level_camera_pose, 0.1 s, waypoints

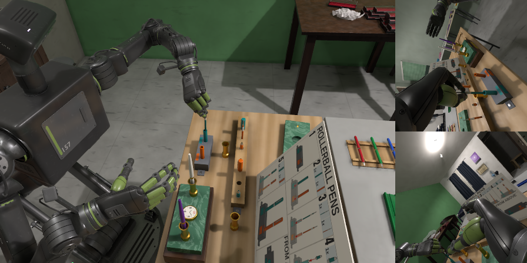R -134 512 424, 41 0 91, 89 -24 -40, 96, tips 15 -12 123, 21 106 124, 4 106 125, -13 107 122, -28 104 102. L -10 631 741, 48 86 -16, 16 9 98, 0, tips 15 -38 125, 17 -55 126, 6 -43 69, -10 -40 62, -21 -40 56. Camera 801, -3 69 72, 100 5 0
R466628356541500591589476460096t500500500i500500500m500500500r500500500l500500500 L497658435548586484516509598000t500500500i500500500m500500500r500500500l500500500

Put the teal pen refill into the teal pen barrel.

L497667435548586485516508598000t501496499i501504499
